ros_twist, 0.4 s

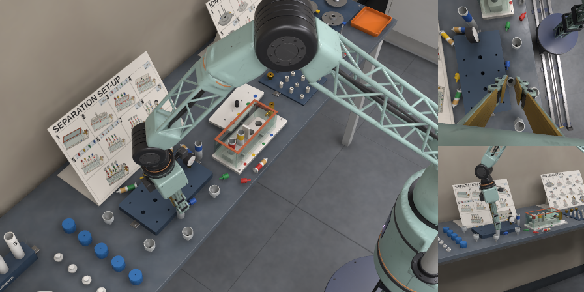R 660 401 76, -7 -20 -98, -96 30 0, 23. Camera 30 1064 1492, 37 -50 -78, -80 -60 1

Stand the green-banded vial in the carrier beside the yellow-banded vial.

twist: {linear: {x: 0.000, y: -0.006, z: 0.122}, angular: {x: 0.01, y: -0.01, z: 0.02}}
gripper: {position: 0.020}
